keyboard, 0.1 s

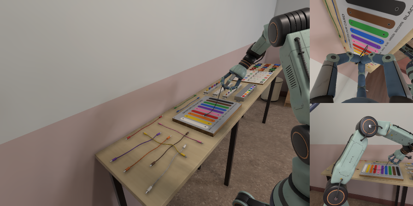R 381 351 878, -63 77 -7, 35 21 -91, 3, tips 0 -10 133, 6 4 131, -10 7 133. Base. Camera 495, -4 42 91, 100 9 0

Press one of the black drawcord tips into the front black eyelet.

> d12 f17 w6 x3 thumb 0 -1 0 index 2 2 1
